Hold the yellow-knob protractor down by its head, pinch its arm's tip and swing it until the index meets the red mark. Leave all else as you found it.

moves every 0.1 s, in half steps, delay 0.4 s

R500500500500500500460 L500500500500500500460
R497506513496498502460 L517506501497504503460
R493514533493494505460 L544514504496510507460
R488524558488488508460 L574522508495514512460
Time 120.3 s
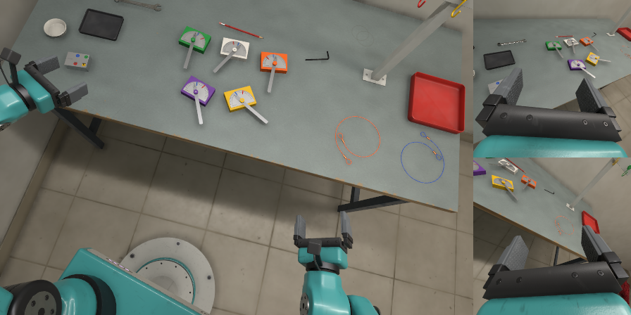C574 R568668261519529594576436505094 L414670348563532571575500434094

R482532574482486511463 L594528509494520516460
R481536581481484513500 L604532510493522518460
R480536583481484513500 L609534511492522519460
R481536581481484510500 L607534510492524519466
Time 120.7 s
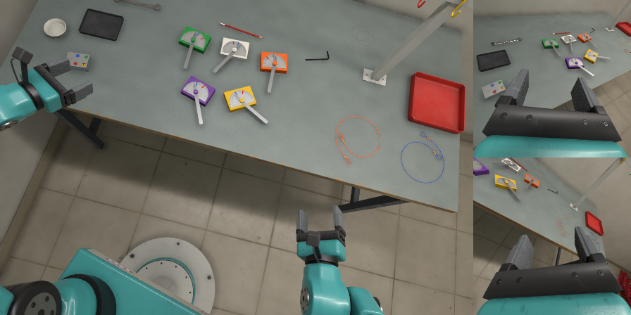C574 R567670266515533593578438509068 L421672348565536567571502430071

R479536580481484510500 L606534509492522519500
R481538578481484513500 L604534510492522519500
R480534573481484513500 L596530508493520518500
R483534569482486511500 L591530507494520516500
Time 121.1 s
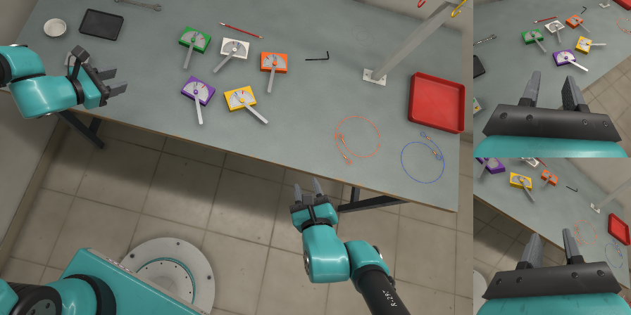C574 R562678284501546589581448527036 L444679351569549554558506419035

R483534569482486509500 L591532507494520516500
R484536568481486510500 L593532508493520518500
R482536571481486510500 L597534509493520518500
R482540574480486512500 L600538509493520518500
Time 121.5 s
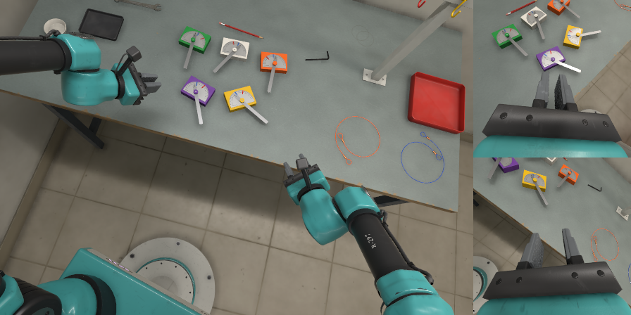C574 R558686300486557581580459543036 L465686353569561539543508410014

R479542574481484513500 L600540509492522519500
R482544574481484513500 L600540509492522519500
R482544574480486512500 L600542509492522519500
R482544571481486510500 L596544508493522518500
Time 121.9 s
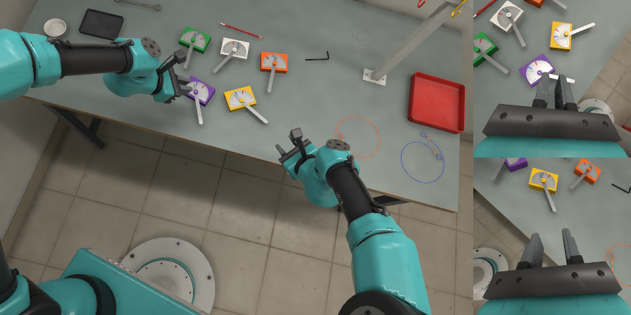C574 R554693316473566570577472557036 L487694355566571524527508404014

R484544565484486510500 L587542509494520516500
R487536552487488510500 L570536507495516515500
R490526536490492505500 L551528504497512510500
R493518523495496503500 L534518503498508506500
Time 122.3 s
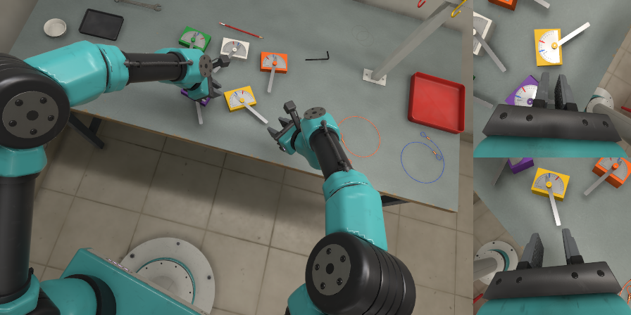C574 R550703333459572555572488569036 L509703357558581509509504401014

R497510513497498503500 L517508501
hold
hold
hold
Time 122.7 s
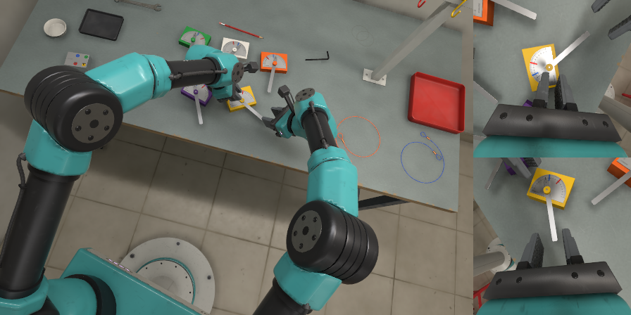C574 R547710343451575545566499575036 L523710359551586499498501400014

R496514502 L496518499
R490528505501500498500 L492534501
R490536505 L492540501
R493534502 L493532499
R499532502 L496528499
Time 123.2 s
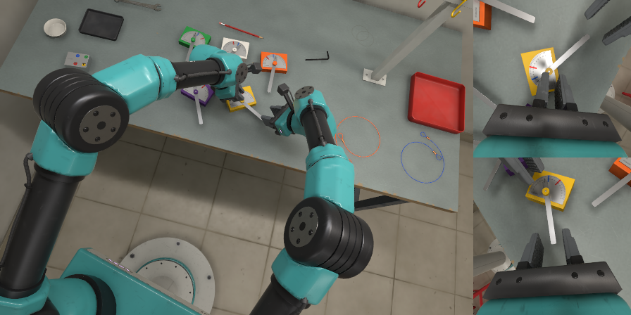C574 R547711344450574544566500575036 L524710359550587499497500400014

R499524502 L500520500
R500516500 L502514501
R500510500 L503516500
hold
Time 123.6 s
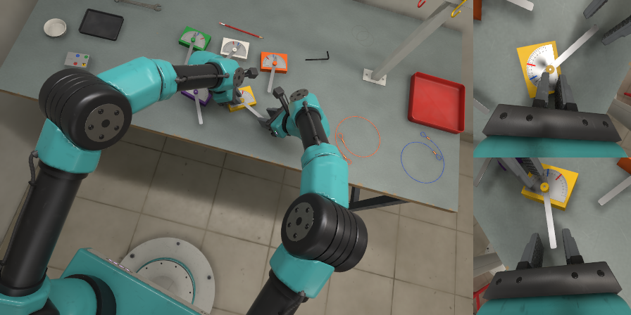C574 R545718345450574544566500575036 L522718359550586499497500400014

hold
hold
R500500500500500500464
hold
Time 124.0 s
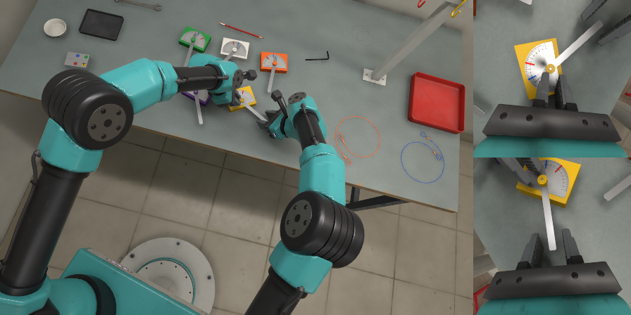C574 R545722345450574544566500575036 L522720359550586499497500400014

hold
hold
hold
hold
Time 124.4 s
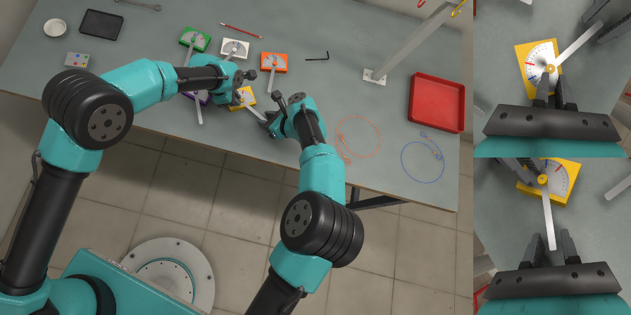C574 R545722345450574544566499575027 L522720359550587499497500400014

R497500497500504500500
R492500491500512503500
R486500486500522503500
R480500483502530501500
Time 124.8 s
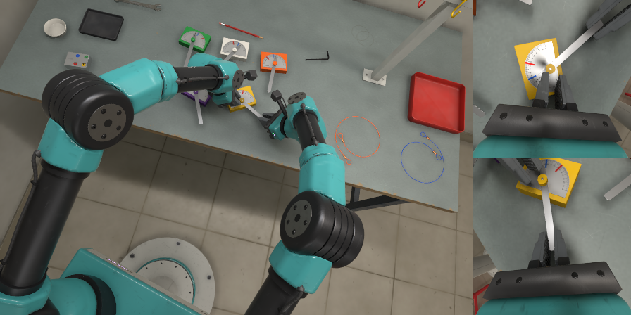C574 R545722345450574544566499575011 L522720359550587499497501400014

R476500482502534501500
R473500482500536503500
R472500484499536502500
R470500485500534500500
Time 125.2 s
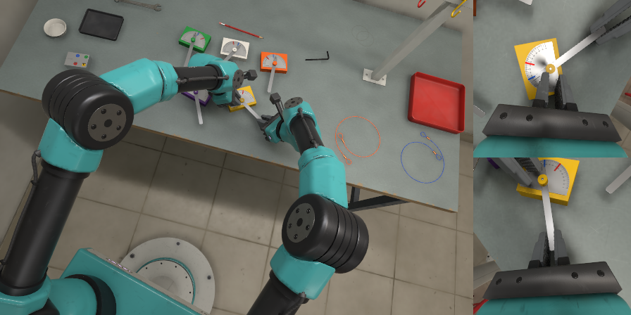C574 R543722343456574551575500566011 L522720359550587499497501400014

R469500490497534500500
R468500491497534500500
R467502493497534500500
R467502496499534502500 L501516498
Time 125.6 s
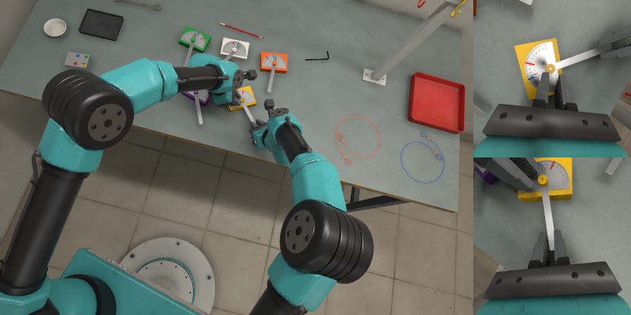C574 R537722339472574562591500542011 L522720359550587499497501400014

R467502498499532502500
R472502499500528500500
R476502501500522500500
R480502502499516502500
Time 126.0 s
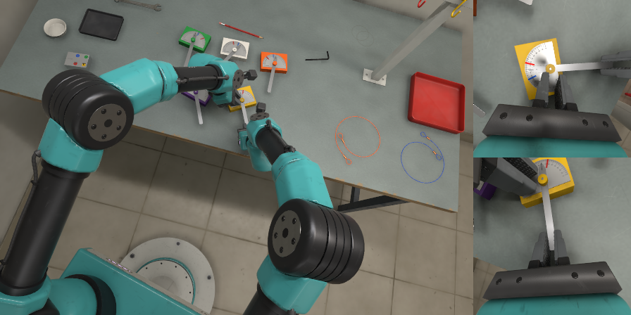C574 R531722337490574566599500515011 L522720359550587499497501400014

R489502501499508502500
hold
hold
hold
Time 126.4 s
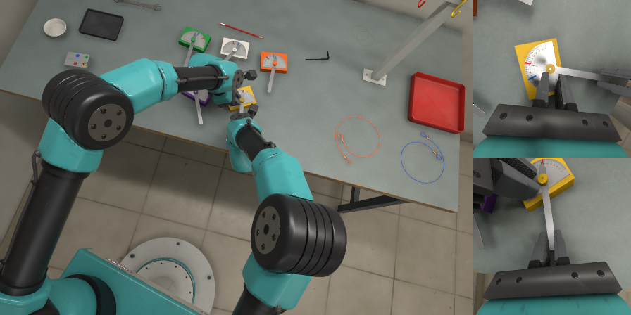C574 R526722336505574567600500493011 L522720359550587499497501400014

R497500500500498500532
hold
hold
hold
hold
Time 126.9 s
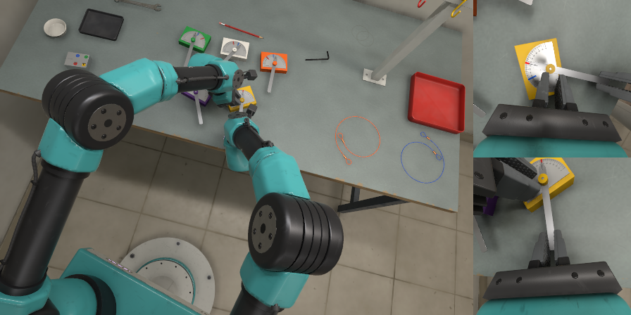C574 R525722336506574566600500490011 L522720359550587499497501400014

hold
R501494496 L501508498
R499482486 L500496497
R497462476 L494476498
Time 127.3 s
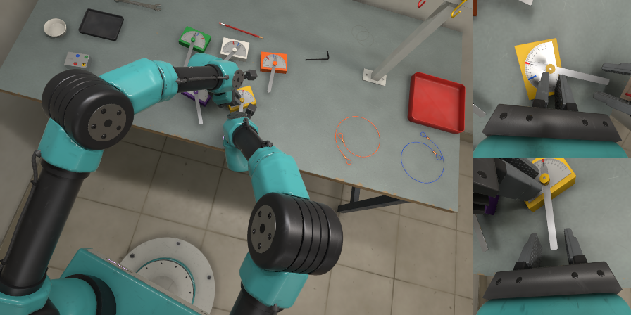C574 R524722336506574567600500491043 L522720359550586499497501400014

R496444471 L486454501
R498450475 L486456501
R499476489 L494478500
hold
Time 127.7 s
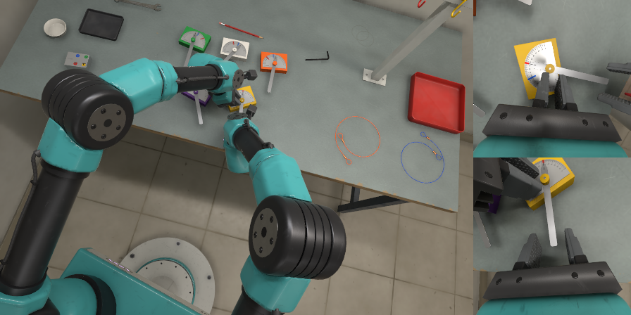C574 R524719334506575566600500491043 L522719358550587499497500400014

L500500500
hold
R506488484500500500540 L483488496500500500540
R513466454500500500540 L454466487500500500540
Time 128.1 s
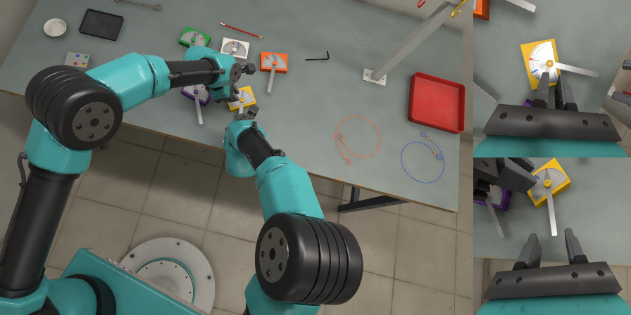C574 R524711330506575566600500491043 L520712359550586499497500400014

R520448430500500500540 L430448480500500500540
R522444422500500500538 L422444478500500500540
R521448429 L429446479500500500540
R518456439 L440454481500500500540
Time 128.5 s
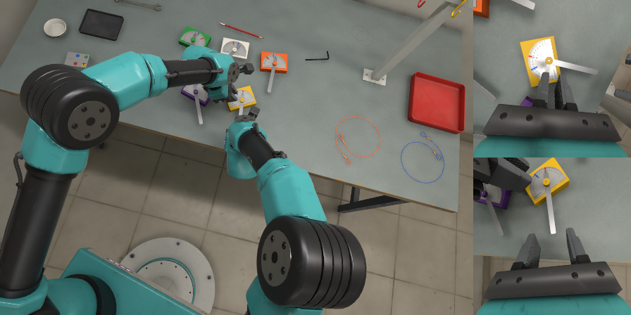C574 R525709327506575566600500491052 L517710358550586499497500400019

R514472459 L459472489499502502540
R504488483 L483488496499502502535
hold
hold
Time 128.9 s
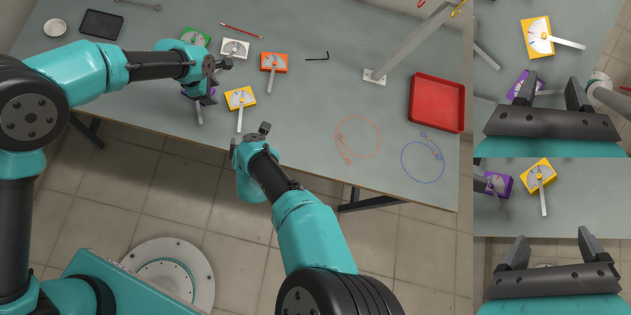C574 R530697312506574567600500491088 L502698353551586499497501400055

hold
hold
hold
hold
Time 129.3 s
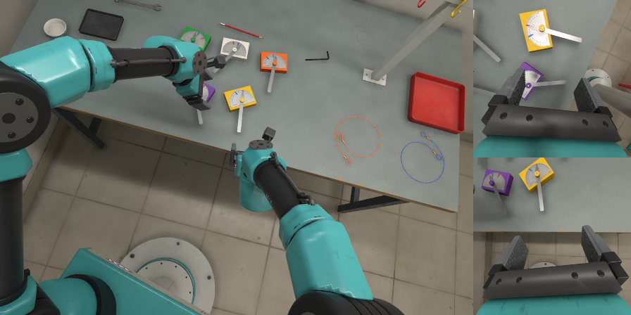C574 R531695308506574567600500491094 L498696352550587498496500400091

hold
hold
hold
hold
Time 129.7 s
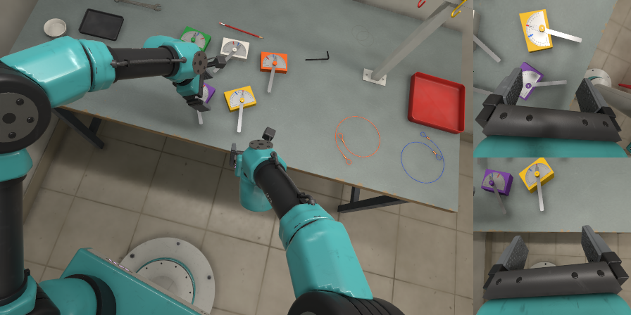C574 R531695308506574566600500491094 L498696352550587498496500400094

hold
hold
hold
hold
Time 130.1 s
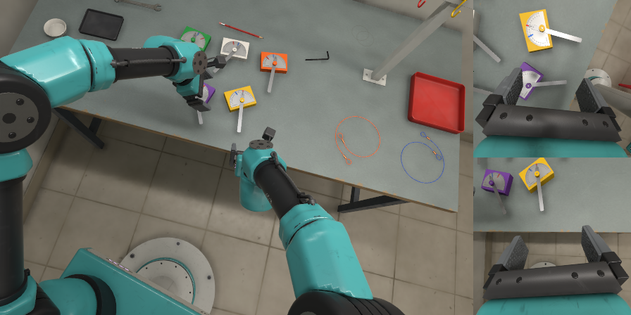C574 R531695308506574566600500491094 L498696352550587498496500400094

done
